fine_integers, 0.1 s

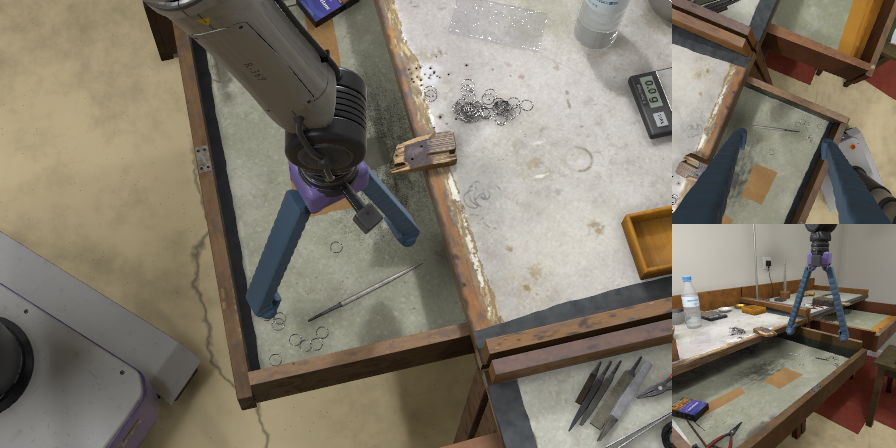R 579 334 795, -1 -1 -100, -49 -87 1, 190. Camera 910 -110 2215, -23 32 -92, 85 53 -3
57864,33430,79484,30304,-7905,-92,19000

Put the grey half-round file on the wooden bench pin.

57683,33700,76731,30331,-7938,-84,19000
